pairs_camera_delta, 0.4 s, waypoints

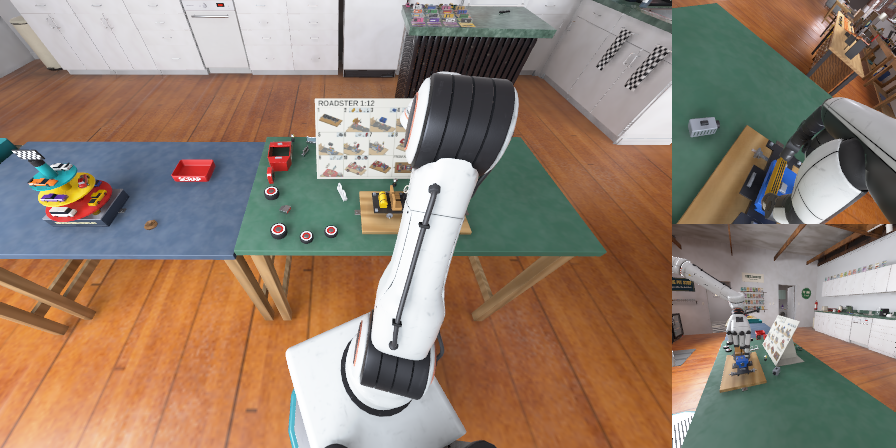R 351 -136 877, 0 62 79, 100 0 0, 33, tips 21 30 177, 21 103 178, 9 64 89, -14 61 79, -31 60 72. Base. Camera 733, 0 -61 -79

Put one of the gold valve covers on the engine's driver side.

position x=-1 y=+1 z=+1 rotation rx=-0.1 ry=+0.3 rz=+0.4 grip=-16 thumb thumb_x=+1 thumb_y=+18 thumb_z=-3 index index_x=+2 index_y=-16 index_z=-3 middle middle_x=+0 middle_y=+0 middle_z=+0 ring ring_x=+0 ring_y=+0 ring_z=+0 little little_x=+1 little_y=+0 little_z=+0
